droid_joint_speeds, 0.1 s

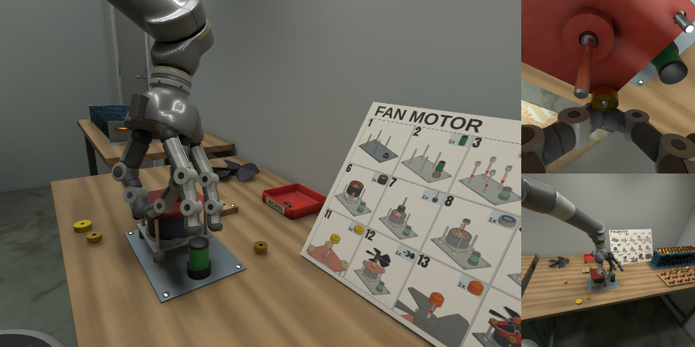R joints 18 36 -35 94 -23 71 -2, 386 -455 907, -33 -20 -92, 43 -90 4, 0, tips 0 -15 173, 30 95 176, 0 2 173, -30 95 176. Torso joints 658. Camera 224 -852 1111, 66 67 -33, 73 -68 5

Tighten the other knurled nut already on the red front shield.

[0.00, 0.00, 0.00, 0.00, 0.00, 0.00, 0.00, 0.98, 0.000, -0.181, 0.062, 0.000, 0.054, -0.032, 0.000, 0.261, 0.102, 0.000, 0.074, -0.052, 0.000]
